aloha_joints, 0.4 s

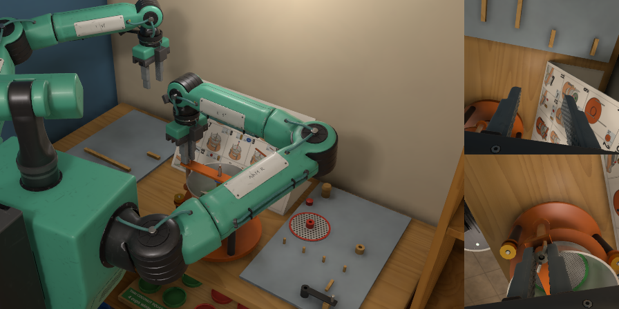R joints 105 32 -91 113 -76 92 8, 492 -84 217, 0 0 -100, 96 -30 0, 14. L joints 117 24 -101 76 -67 96 -47, 656 118 323, 1 0 -100, 99 -14 1, 47. Torso joints 621. Base. Camera -575 -683 1108, 74 33 -58, 42 -91 3
[2.038, 0.414, -1.760, 1.332, -1.171, 1.674, -0.814, 0.42, 1.835, 0.559, -1.589, 1.965, -1.324, 1.600, 0.136, 0.13, 0.621, 0.000, 0.000, 0.000]

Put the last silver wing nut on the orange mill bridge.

[2.038, 0.413, -1.760, 1.330, -1.171, 1.675, -0.815, 0.42, 1.881, 0.556, -1.645, 1.964, -1.296, 1.558, 0.716, 0.00, 0.620, 0.000, 0.000, 0.000]
